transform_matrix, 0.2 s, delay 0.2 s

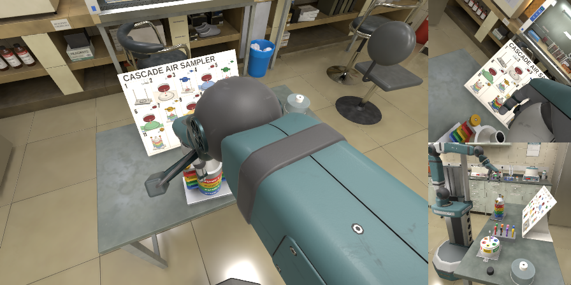R -1 461 1092, 0 0 -100, -10 99 0, 47, tips 15 4 124, 15 89 125, 7 43 74. Base. Head 70 52. Camera -34 244 1422, 21 58 -79, 94 -34 0
matrix: -0.995 -0.101 0.002 -0.001 -0.101 0.995 0.002 0.461 -0.002 0.002 -1.000 1.092; gripper: 0.047; thumb: 0.015 0.004 0.124; index: 0.015 0.089 0.125; middle: 0.007 0.043 0.074
base: 0.000 0.000 0.000
head: 1.221 0.907

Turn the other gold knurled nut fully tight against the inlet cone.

done
